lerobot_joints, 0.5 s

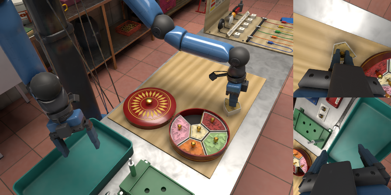R joints 8 1 129 0 -110 32, 463 -266 173, 34 -4 -94, -61 -77 -18, 94. L joints 10 41 47 -1 -82 5, 681 325 55, 11 4 -99, 26 -96 0, 16. Torso joints 706. Camera 903 -362 747, -53 47 -70, 72 69 -8
{"right_j1.pos": 7.6, "right_j2.pos": 1.0, "right_j3.pos": 128.9, "right_j4.pos": 0.2, "right_j5.pos": -110.1, "right_j6.pos": 32.4, "right_grip.pos": 100, "left_j1.pos": 10.0, "left_j2.pos": 41.4, "left_j3.pos": 47.1, "left_j4.pos": -0.9, "left_j5.pos": -81.6, "left_j6.pos": 5.3, "left_grip.pos": 17, "t1.pos": 705.8}

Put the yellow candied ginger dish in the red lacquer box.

{"right_j1.pos": 7.7, "right_j2.pos": 1.0, "right_j3.pos": 129.0, "right_j4.pos": 0.2, "right_j5.pos": -110.1, "right_j6.pos": 32.3, "right_grip.pos": 100, "left_j1.pos": 9.9, "left_j2.pos": 40.9, "left_j3.pos": 50.3, "left_j4.pos": -0.8, "left_j5.pos": -84.4, "left_j6.pos": 4.9, "left_grip.pos": 0, "t1.pos": 705.8}
